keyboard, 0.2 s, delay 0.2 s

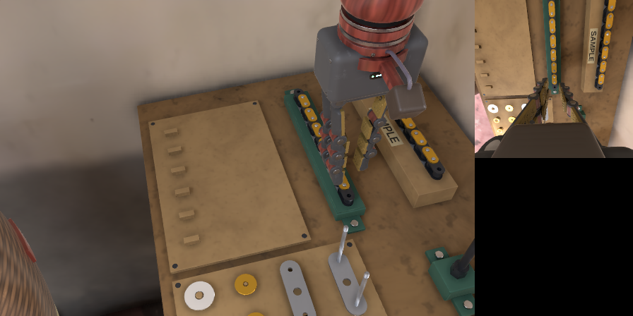R 110 434 361, 0 100 0, 97 0 23, 23. Base. Camera 1281, -4 76 65, 100 6 0

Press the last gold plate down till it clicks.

> a10 r10 w20 z45
